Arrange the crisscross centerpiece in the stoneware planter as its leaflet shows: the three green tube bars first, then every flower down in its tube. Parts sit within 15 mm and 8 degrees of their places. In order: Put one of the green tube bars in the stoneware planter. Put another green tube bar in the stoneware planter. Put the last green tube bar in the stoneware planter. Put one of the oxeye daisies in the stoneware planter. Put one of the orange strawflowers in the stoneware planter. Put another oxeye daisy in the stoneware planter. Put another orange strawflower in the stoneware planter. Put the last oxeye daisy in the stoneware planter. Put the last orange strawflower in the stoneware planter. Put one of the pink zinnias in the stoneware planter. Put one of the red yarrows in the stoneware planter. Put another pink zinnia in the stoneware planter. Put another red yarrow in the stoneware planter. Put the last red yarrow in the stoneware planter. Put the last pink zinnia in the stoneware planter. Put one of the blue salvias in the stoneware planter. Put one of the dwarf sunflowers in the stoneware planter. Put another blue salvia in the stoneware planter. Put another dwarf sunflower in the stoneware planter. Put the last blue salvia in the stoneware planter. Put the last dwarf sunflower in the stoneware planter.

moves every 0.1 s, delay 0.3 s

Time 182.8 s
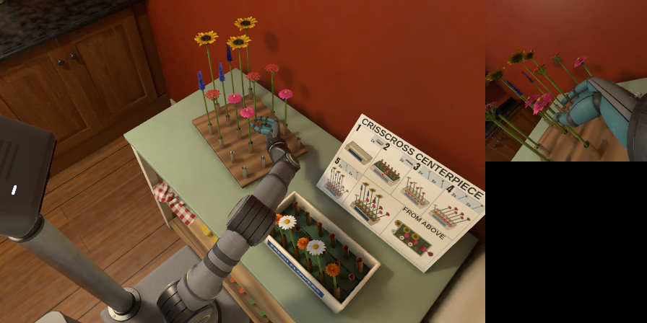C555 R505708440421516560561504579011t512522605i513556606m505537562e500663328

hold
hold
Rt500505500i500496500
Rt500507500i500494500
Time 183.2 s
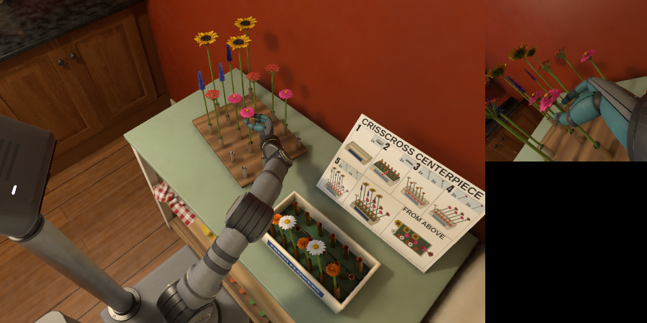C555 R501709444421516560561504579011t512522605i513556606m505537562e499664330

Rt500507500i500494500
Rt500506500i500494500
Rt501505498i501494498m500500499
Rt500502500i500497500m500500501
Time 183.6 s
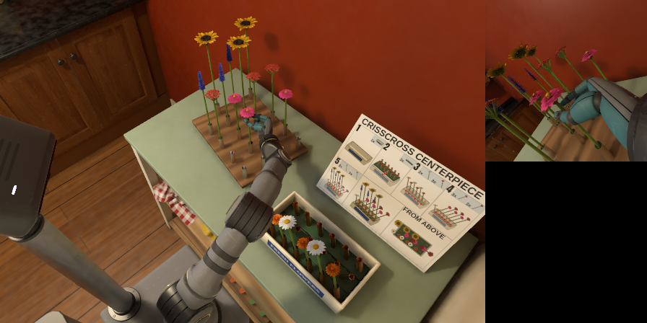C555 R500709444421516560561504579004t512527605i513552606m505537562e499664330

R500499500i500499500
R500495500t500504499i501496499m500500499
R500491501i501495498m500500497
R500487501t501506498i501495498
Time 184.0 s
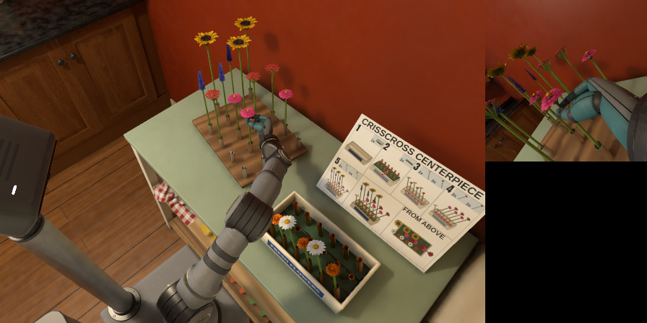C555 R500709444421516560561504579000t513531604i513547605m505537562e499664330

R499486501m500500497
R500489500
Rm500500498
hold
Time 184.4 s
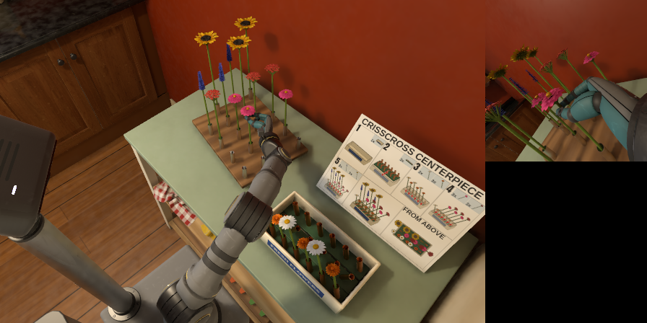C555 R500706444421516560561504579000t513532604i514546605m505537560e498664330

hold
hold
hold
hold
R500499499
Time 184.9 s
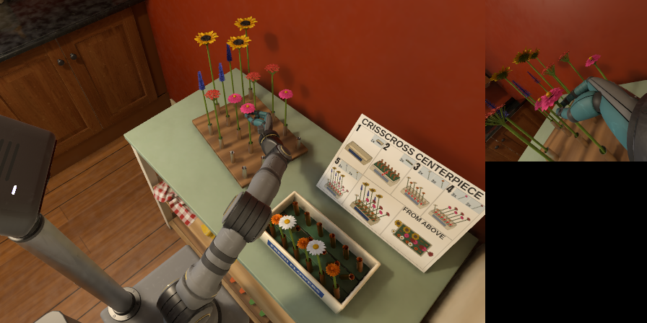C555 R500704444421516560561504579000t513532604i514546605m505537558e498662330

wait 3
R500492500
R499484501
R498472502
R498466503
R498465503
R499470503
